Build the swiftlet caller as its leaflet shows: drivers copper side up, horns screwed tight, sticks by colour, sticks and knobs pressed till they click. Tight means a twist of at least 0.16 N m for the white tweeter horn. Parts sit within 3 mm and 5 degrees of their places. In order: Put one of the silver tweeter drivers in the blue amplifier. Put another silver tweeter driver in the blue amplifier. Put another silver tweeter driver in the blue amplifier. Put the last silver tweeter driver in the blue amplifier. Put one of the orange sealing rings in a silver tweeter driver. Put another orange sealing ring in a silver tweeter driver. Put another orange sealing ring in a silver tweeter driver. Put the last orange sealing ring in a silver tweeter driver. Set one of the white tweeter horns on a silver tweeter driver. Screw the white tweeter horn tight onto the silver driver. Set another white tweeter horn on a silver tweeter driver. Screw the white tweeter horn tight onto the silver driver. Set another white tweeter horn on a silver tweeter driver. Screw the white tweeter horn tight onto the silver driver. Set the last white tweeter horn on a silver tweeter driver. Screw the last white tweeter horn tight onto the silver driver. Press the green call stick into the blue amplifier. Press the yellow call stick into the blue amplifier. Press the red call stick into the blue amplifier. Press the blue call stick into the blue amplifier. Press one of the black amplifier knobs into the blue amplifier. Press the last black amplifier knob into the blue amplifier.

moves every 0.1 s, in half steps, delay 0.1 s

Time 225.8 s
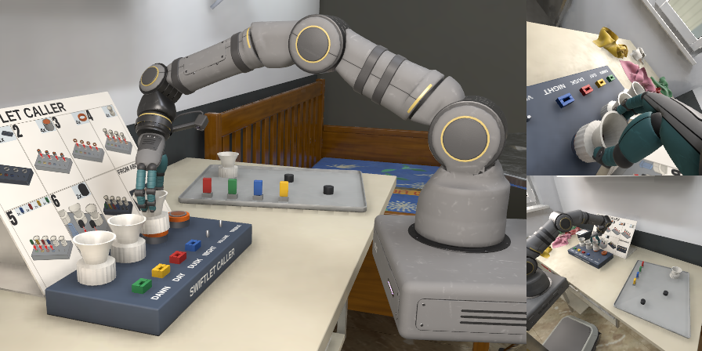C514 R454567488500600500486500401039t513514604i520565605m506565605e523500484

R500496500
R502492499
R504490498
hold
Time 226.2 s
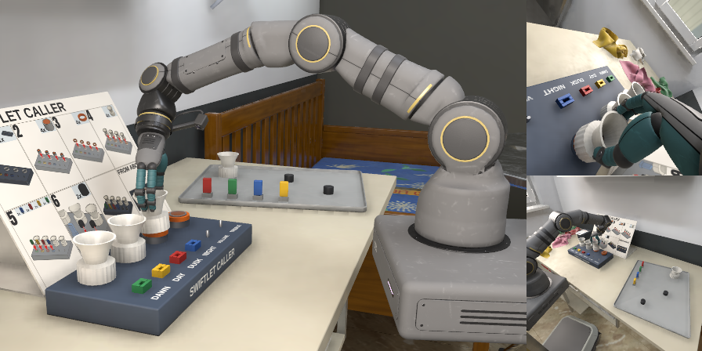C514 R454566487500600500486500401039t513514604i520565605m506565605e523500484

hold
hold
hold
R503498501500500504500
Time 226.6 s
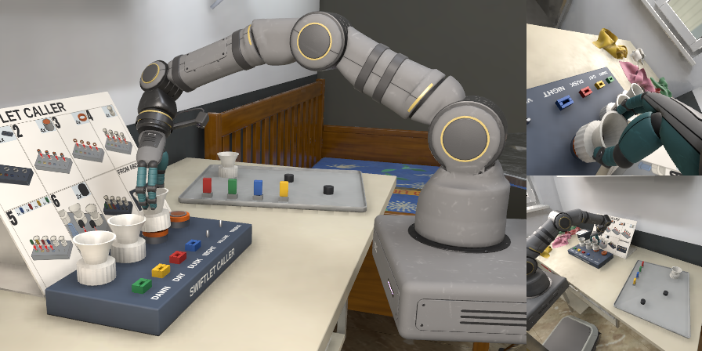C514 R454565487500600500486500401039t513514604i520565605m506565605e524499483

R505500502500500509500
R508500502499500512500
R508500502499500514500
hold
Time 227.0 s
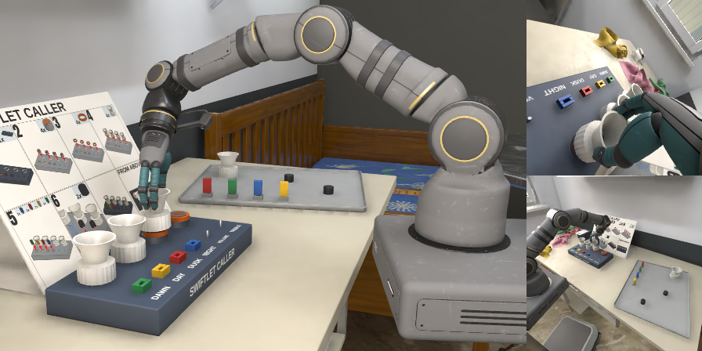C514 R455566487495600500486499401039t513514604i520565605m506565605e525496483

hold
R502500499
hold
hold
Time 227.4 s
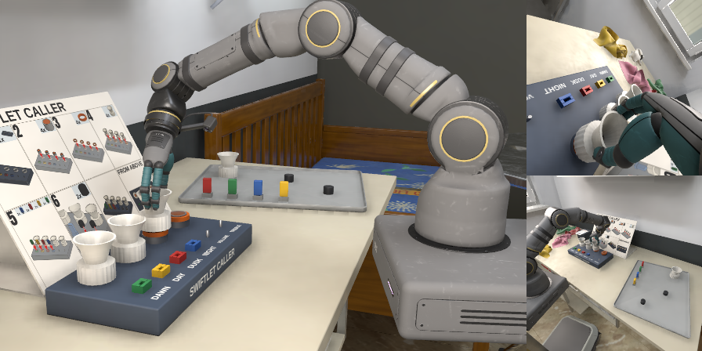C514 R455566487492600500486498401039t513514604i520565605m506565605e527494484

hold
R498502501
R499506503
R498510501t499506500m500495499
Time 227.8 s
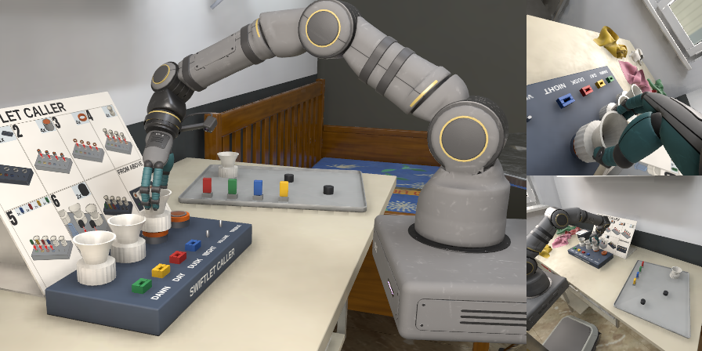C514 R455566487492600500486498401039t513514604i520565605m506565605e527494484

R498512501
R500512500
R500512500
R500512500
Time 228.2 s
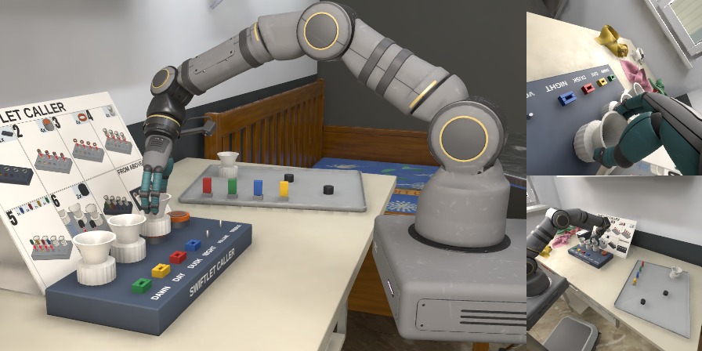C514 R455568487492600500486498401039t512513604i520565605m506565606e527495484

R500510500
hold
R500502500
Rt501506499m499495498
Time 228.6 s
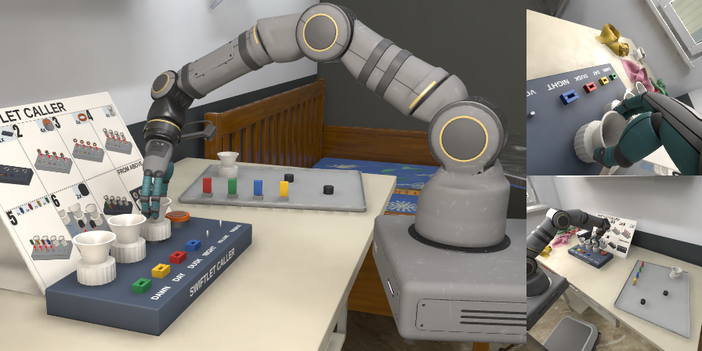C514 R455569487492600500486499401039t512514604i520565605m506566606e526496484

hold
hold
R500500500500534500500
R499500498500570500500
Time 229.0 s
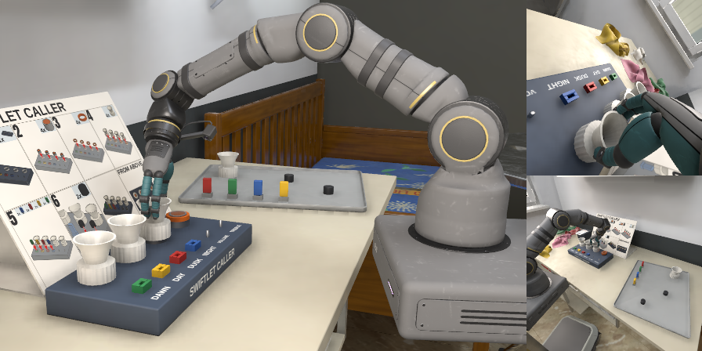C514 R455570487492600500486499401039t512514604i520565605m505565605e526496484

R498500496500606500500
R498500496500626500500
R498500496500636500500
R499500498500638500500e550440432
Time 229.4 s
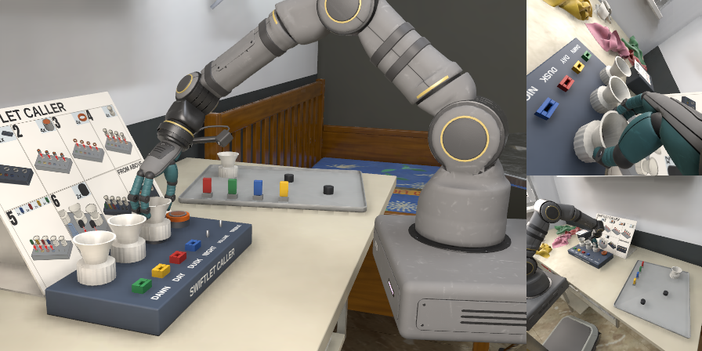C514 R455570487493600504433499426039t513513604i520565605m505565605e533485480

R497500499500628500500
R498502501502618499500
R498502501502610499500
R498504501502604499500
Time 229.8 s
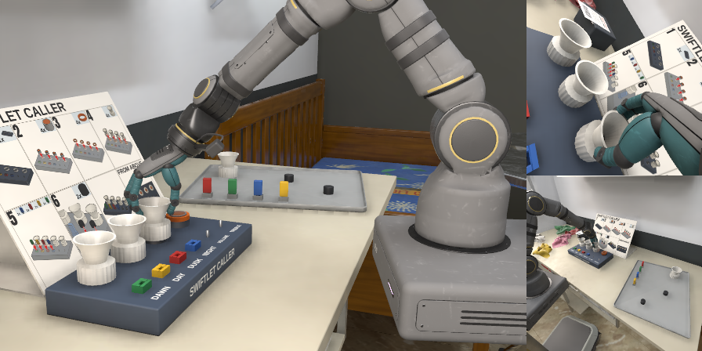C514 R455570486499600507400500490038t512515604i520565605m505566605e540477469

R496502502503598501500e477534347
R496502505503604501500
R496498505504616500500
R493492504504630500500
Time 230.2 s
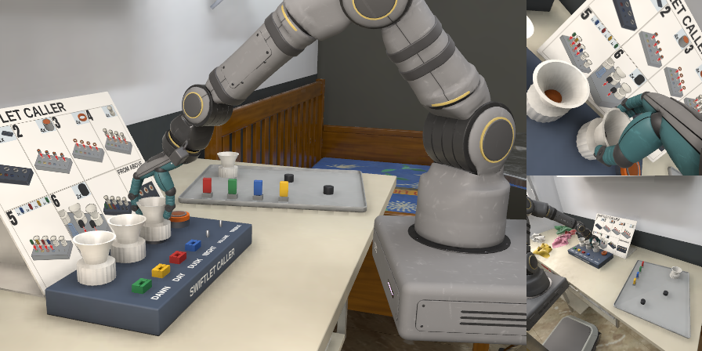C514 R455571487504600505412501548037t513516604i520566605m505565604e536481446

R492488502507636501500
R493488504507640501500
R494490506506640499500
R497494506504634498500t500503500i500499500m500498500
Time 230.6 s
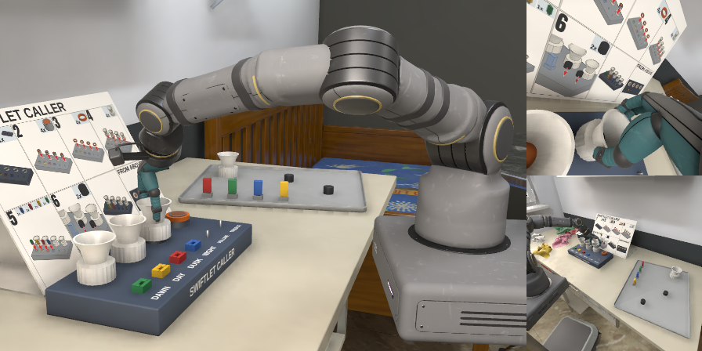C514 R454570487507600502471500596038t513514604i520565605m505564605e529506422

R498496505504624498500t501501500i501500500m500499500
R503496505501596497500t501500500i500501500m500501500
R503496505501558497500t501499500i500502500m500501499
R504494503500524500500t501498500i499503500m500502499
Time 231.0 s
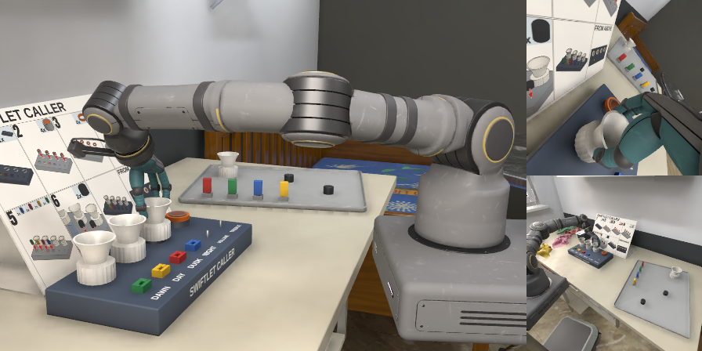C514 R453570487507600499536499593041t512513604i521566605m505566605e517519433

R505488502500504504500t501498500i500503500m500503500
R504482500500494509500t501491500i500509500m500509500
R507480501502490512500t500487500i500511500m500511500
R507482501501472511500t500487500m500509500
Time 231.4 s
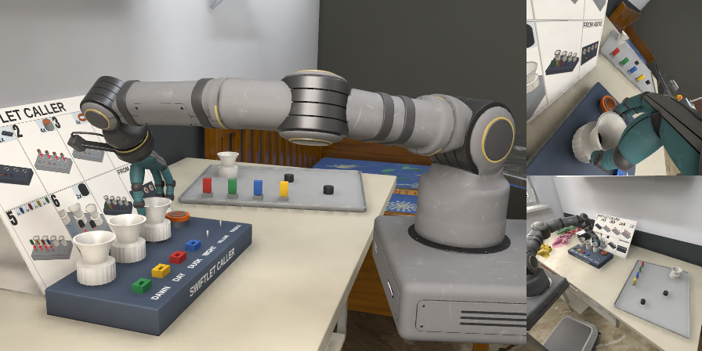C514 R454568487504600499540499592053t513506604i520572605m505572605e517519435

R504488500501444506500t499495500
R503494501499412503500e555454434
R501498502501386502500t500502500
R501500502501372502500
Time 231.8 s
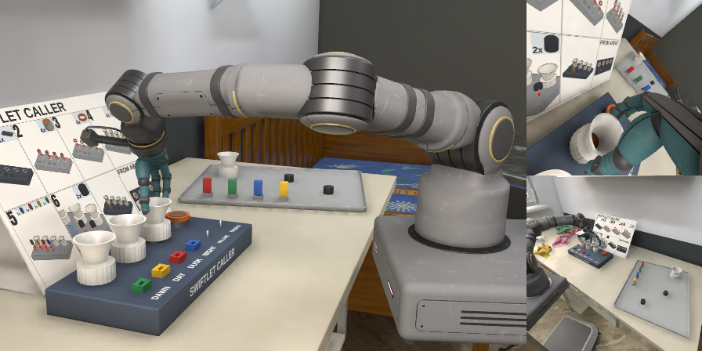C514 R454566487500600499507501600067t513499604i520579605m505579605e523513426

R503502501501364502500
R503502501500366500500
R503504501500372500500
R500500500501378502500
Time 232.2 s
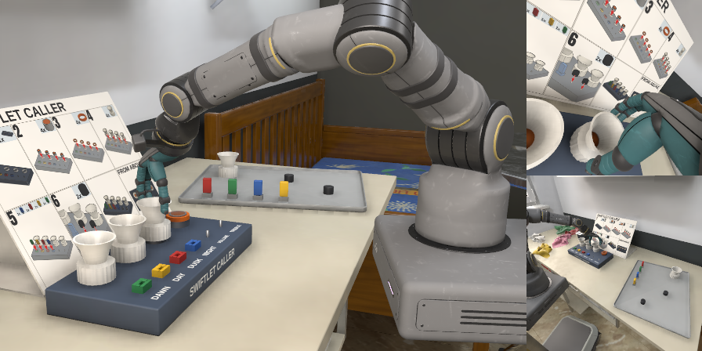C514 R455567487501600499436502577066t513500604i520579605m505579605e533494426

R497494499500384504500e537408682
R496486500500388504500
R496484502500386504500
R495486503497378504500
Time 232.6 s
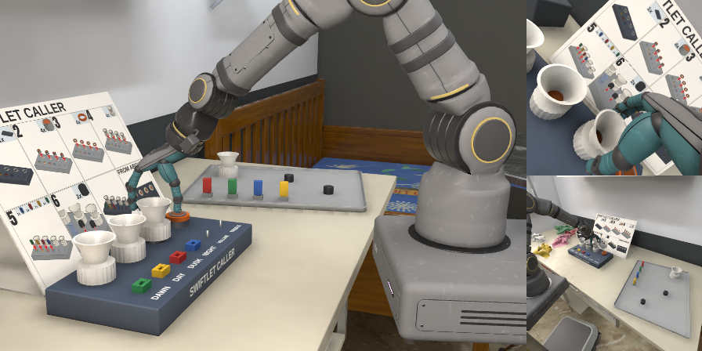C514 R455568487502600500402502521066t513500604i520579605m505579605e539477454

R495488503497368504500
R495492503495364503500
R496496502495362503500
R499498503496362500500t500503500i500499500m500499500
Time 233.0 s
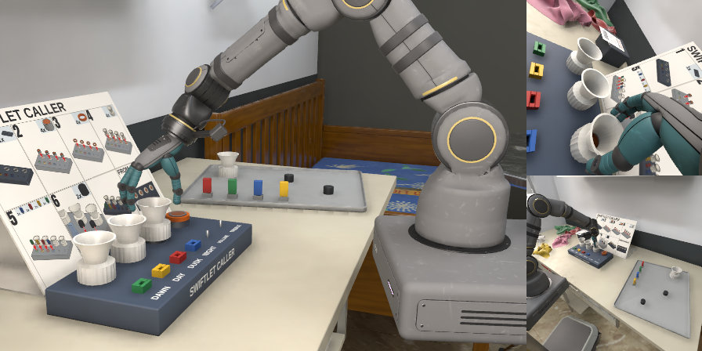C514 R454566487501600502414501449066t513500604i520579605m505579605e537479472

R502498504497368499500t500507500i500494500m500494500
R503498505497380499500t500507500
R503500505497412499500t500507500i500494500m500495500
R502500504497450499500t499501500i500494500m500495500
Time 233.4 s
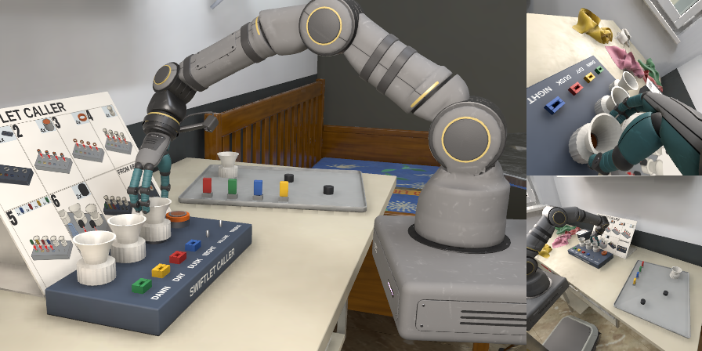C514 R454566487499600501471500404056t513505604i520573605m505574605e527493481

Ri500498500m500495500
Rt499504500m500499500
Rt500510500i500498500m500499500
Rt500512500i500496500m500498500
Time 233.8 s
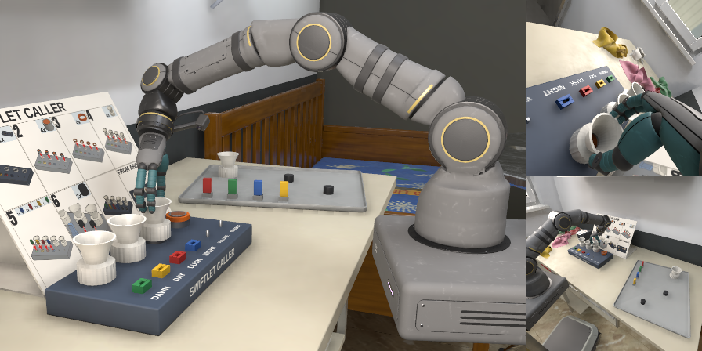C514 R454566487500600500486500401054t513505604i520572605m505572605e524499483

Rt500510500
Ri499495500m500496500
R502498499500498500500
hold
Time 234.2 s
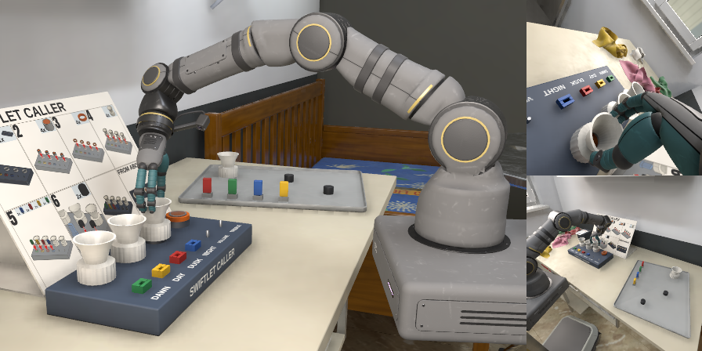C514 R454566487500600500485500401052t513507604i520572605m505572605e524499483

hold
R500498500500506500500
R499498498500534500500
R499498498500568500500
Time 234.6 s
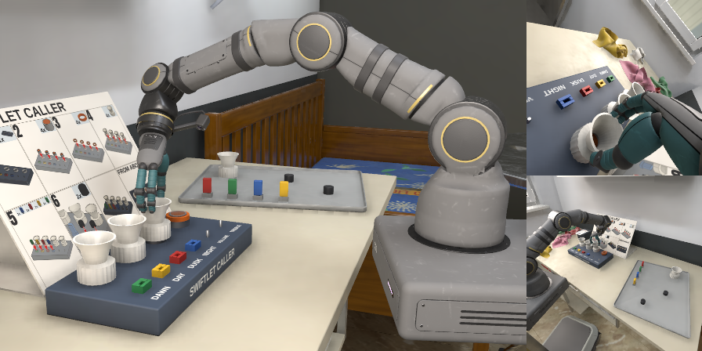C514 R454566487500600500484500401052t513507604i520572605m505572605e524499483

R499498498500600500500
R500498500500622500500e562410455
R500498500500634500500
R500498500500638500500
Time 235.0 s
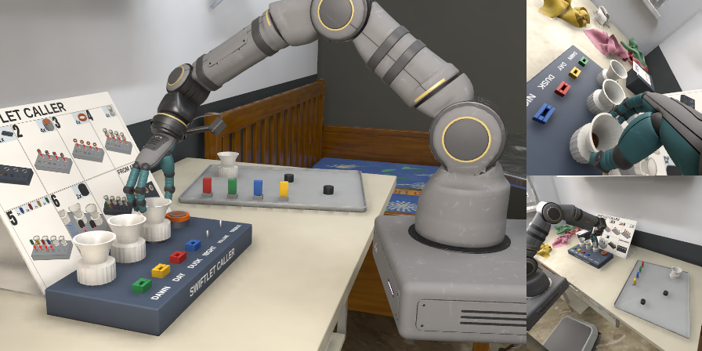C514 R454566487500600500434500425052t513507604i520571605m505571605e531487479

R500498500500638500500
R503500501502636499500
R501500502502628499500t502510499
R501502502503616501500
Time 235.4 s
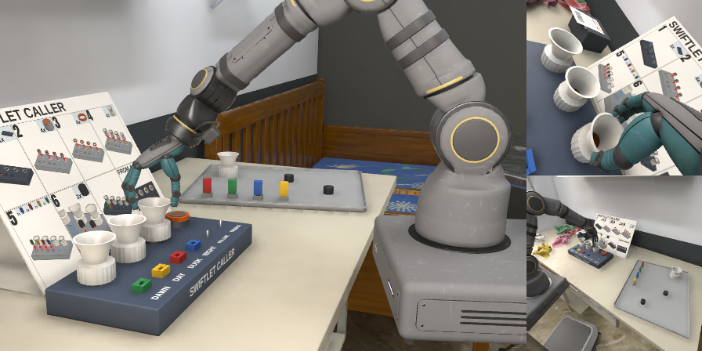C514 R455567487501600500400501495051t512508604i520572605m505572605e540477468

R499502503501610502500e479534339
R499500503503614501500
R496492502503622501500t500505500i499494500m500496499
R494484501505628502500t499506500i499491500m500495499
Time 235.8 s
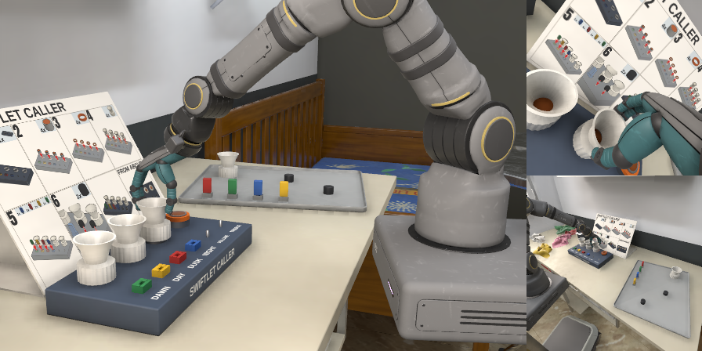C514 R455568487502600497418503557046t515512604i520571605m505570605e537480445

R494484501508634502500i499492500
R496486500507638501500t499509500i499494500
R498488501505636502500t500507500i500497500m500498500
R498488501504628500500t501503500i500499500m500499500
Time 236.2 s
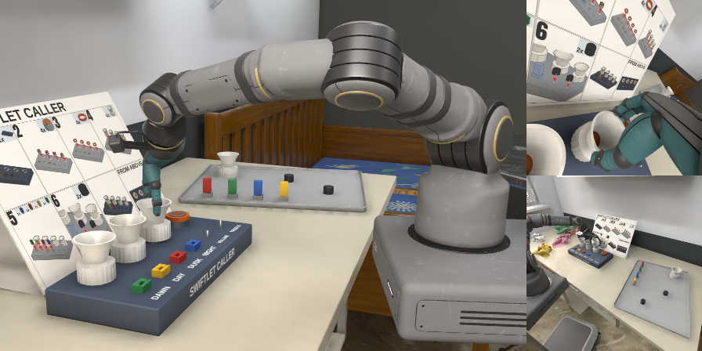C514 R454568487500600498480502598048t512508605i520569606m505568605e529505422

R501490502504608500500t502500500i500501500m500501500
Rt502500500i500501500
R504494503501516497500t502499500i500501500m500501499
R501496502499464498500t501499500i499502500m500502499
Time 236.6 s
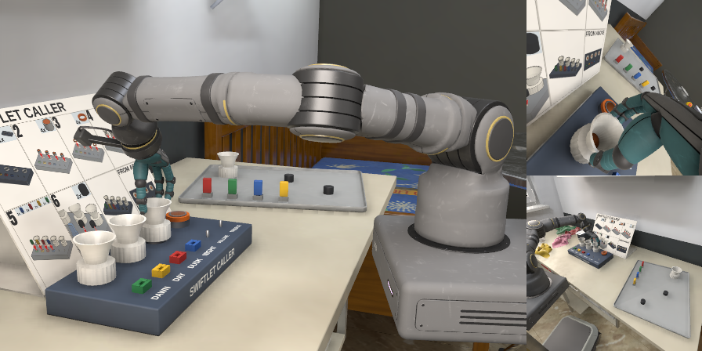C514 R454567487500600501535500594053t513506605i521572606m505571606e520517429

R501498502497426499500t501495500i499506500m500506500
R501498502498396501500t499493500i499508500m500509500e559442445
R503500501500378500500i500505500m501506500
R503500501501368502500t499498500
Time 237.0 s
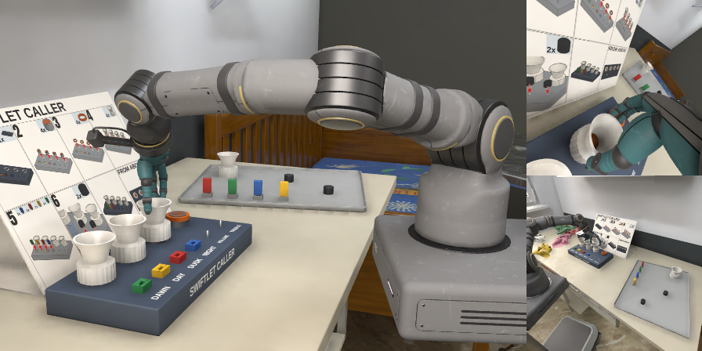C514 R454566487500600499494501600065t514500605i520578606m505578605e525511424

R503502501500366500500
R503504501500370500500m500499500
R503504501500376500500
R500498500499382503500
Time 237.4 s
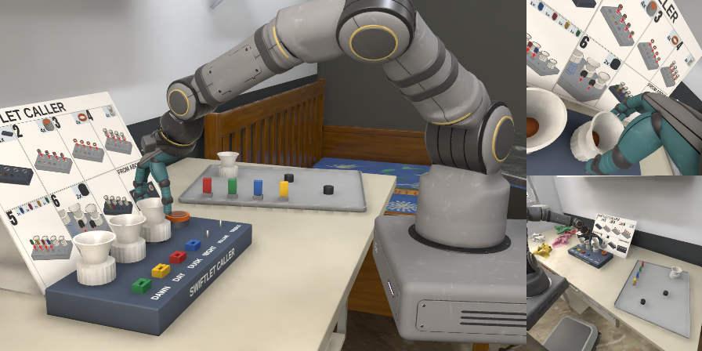C514 R455568487502600499427502568067t513499605i520579606m506579605e534491430

R497490499500388504500e535428679
R496482500501390506500e525464652
R496484500498382505500e509494622
R496488500497372504500
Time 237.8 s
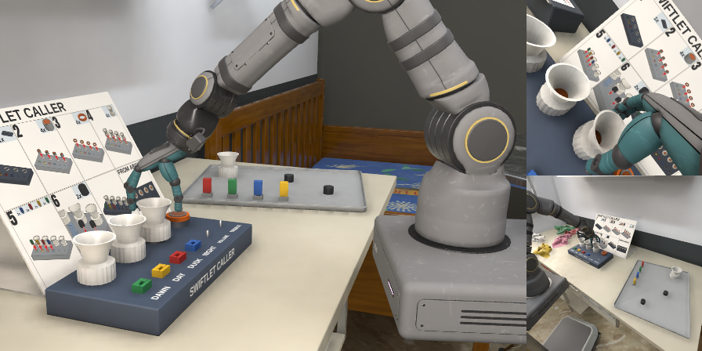C514 R455568487502600501401502510067t513500605i520579606m505579605e539476458

R495492503495366503500
R496494502495364503500
R499498503496364502500
R501498502496366500500t499503500i500498500m500496500
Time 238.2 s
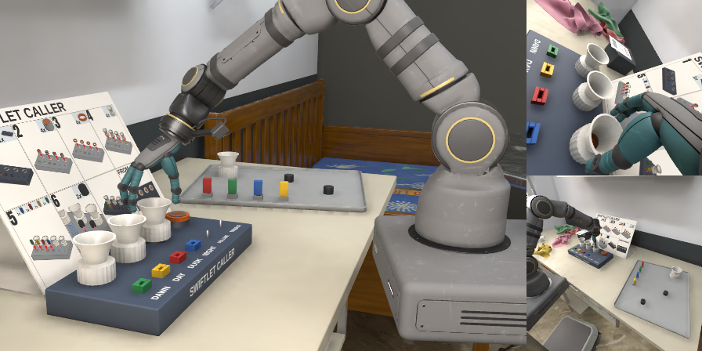C514 R454566487500600501421501439067t513500605i520579606m505579605e536481473

R502500504497376499500t499504500i500497500m500495500
R502500504497398499500t500504500i500497500m500495500
R504500503499434498500t500504500i500497500m500495500
Rt500504500i500497500m500495500
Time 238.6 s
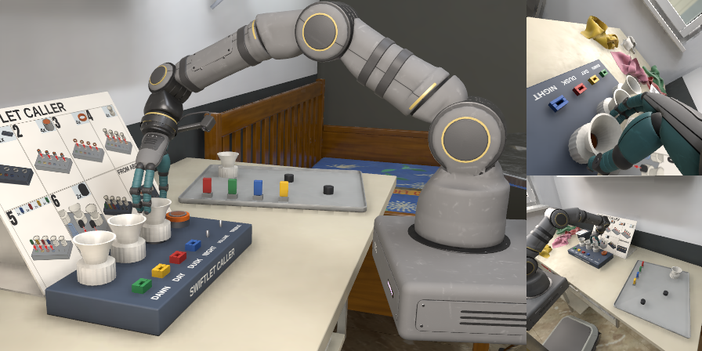C514 R454566487499600500478500402059t513503605i520576606m505574605e526495481

R503500501t500504500i500497500m500495500
Rt500499500i500497500m500501500
R501500502i500496500m500501500
hold
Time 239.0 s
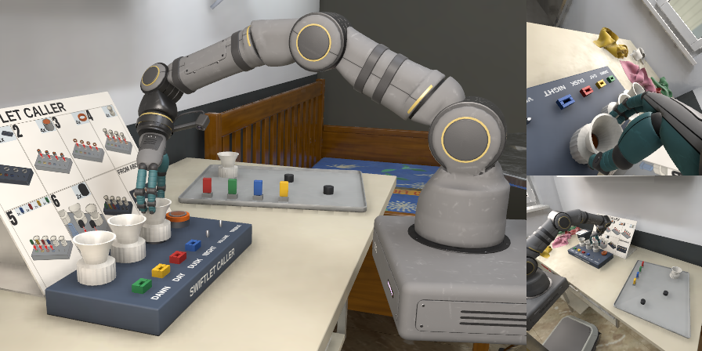C514 R454566487500600500486500401056t513504605i520573606m505572605e524499482

Rt500501500i500501500m500499500
R500498500500524500500t500506500i500499500m500497500
R500500500500556500500t500509500i500497500m500495500
R500498500500592500500e548420472
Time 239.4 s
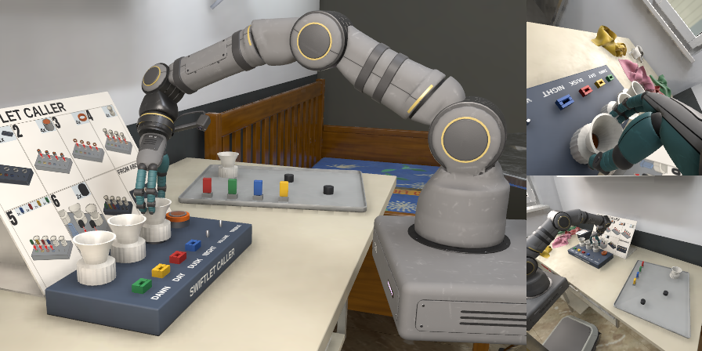C514 R454567487500600500480500402054t513505605i520572606m505572605e524498482

R500498500500618500500t501509500i499496500m500495499
R500498500500632500500
R500498500500636500500
R501498502501638502500
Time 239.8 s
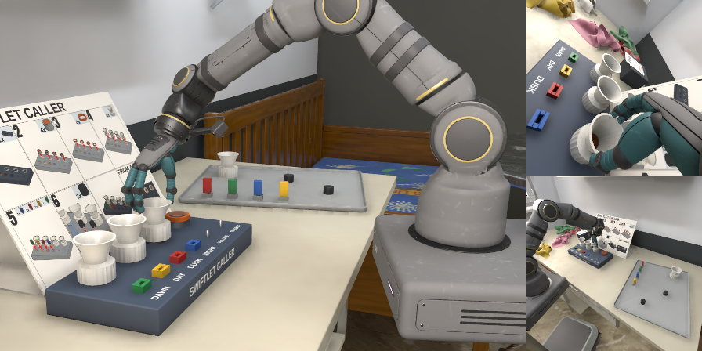C514 R454567487501600500424500435052t513506605i520571606m505570605e532485477

R503500501502638499500
R503500501502630499500
R501500502500618500500
R500502500501608502500e486524351
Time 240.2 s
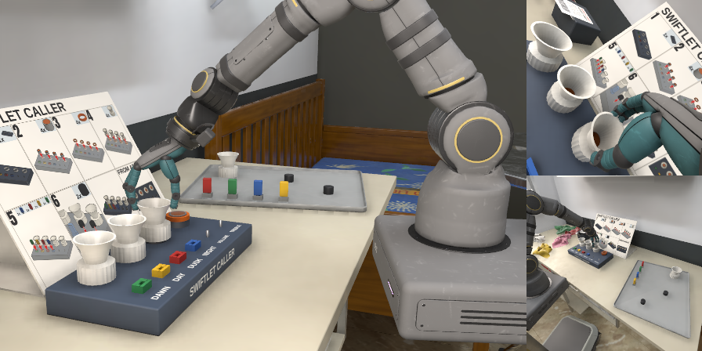C514 R455567487502600499400502507051t513508605i520572606m505571605e540476465

R499502503503610501500t500506500i500494500m500494500
R498496501504616500500
R496486500507626501500t500503500
R496486500507632501500
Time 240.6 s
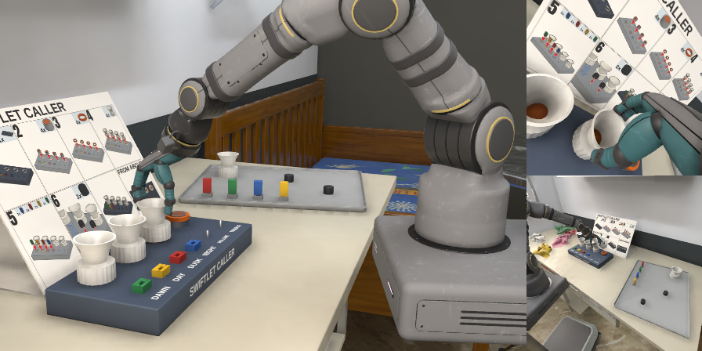C514 R455568487502600497425503566047t514510605i521570606m506569605e536483439

R496486500507636501500t499505499m500498499
R497488499505638502500t499505499i499498499
R498492501504630500500t500503500i500499500m500499500
R501494502504616498500t502501500i500501500m500499500
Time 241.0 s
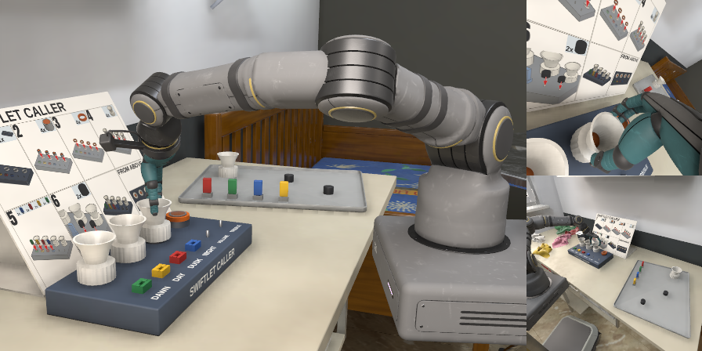C514 R454567487500600499493501600050t512507604i521570605m505570605e528508422

R503494501502578499500t502500500m500499500
R503496501502534499500t502499500i500501500m500501499
R501496502500480500500t501499500i500502500
R501498502499438498500t501496501i500504500m500504500e536472458
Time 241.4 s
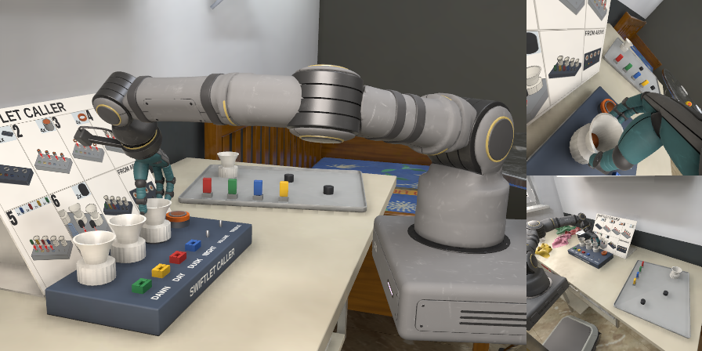C514 R454567487500600500533500594054t513505604i521572606m505571606e520517429

R501498502499402498500t500493500i499507500m500509500
R503500501500382500500i499505500
R503500501500370500500t499498500m500504500
R503502501500366500500
